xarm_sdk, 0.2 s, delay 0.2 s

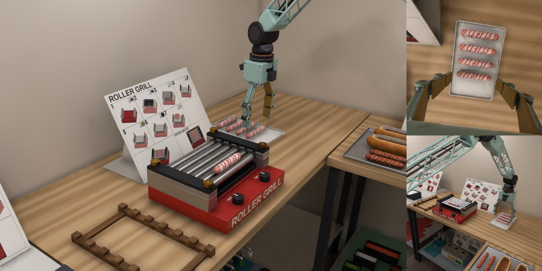R 909 -287 70, 0 0 -100, -5 -100 0, 136. Base. Camera 195 1043 688, 54 -73 -42, -80 -60 1
arm.set_servo_cartesian([909.1, -287.3, 69.7, -180.0, 0.0, -2.9])
arm.set_gripper_position(657)
base.move(0.0, 0.0, 0.0)

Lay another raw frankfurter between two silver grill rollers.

arm.set_servo_cartesian([909.0, -286.1, 34.3, -180.0, 0.0, -2.9])
